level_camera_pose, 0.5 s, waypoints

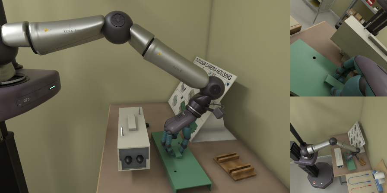R 102 411 575, 0 100 0, -98 0 -20, 17, tips 15 30 124, 23 62 125, 7 62 125, -10 40 66, -21 39 60. Base. Camera 455, 0 35 93, 100 0 0
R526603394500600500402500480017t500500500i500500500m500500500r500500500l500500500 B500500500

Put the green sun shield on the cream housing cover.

R526590394500600500402500481000t502520494i499490497m499488496r500500495l501500495
